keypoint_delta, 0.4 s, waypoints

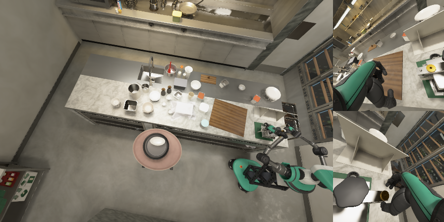R 1604 1677 426, 0 100 -1, 61 0 79, 45, tips 15 17 124, 24 76 125, 6 77 125, -10 40 66, -22 39 59. L 1311 1595 413, -1 100 0, 22 0 -98, 26, tips 16 -18 106, 17 -76 107, 6 -43 74, -10 -40 66, -21 -39 59. Base. Camera 1925, 5 93 37, 100 -5 0

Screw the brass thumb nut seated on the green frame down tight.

R504496500524500483474500516t500499500i500500500m500500500r500500500l500500500 L500500500500500504502500495t500500500i500499500m500500500r500500499l501500499 B500500500
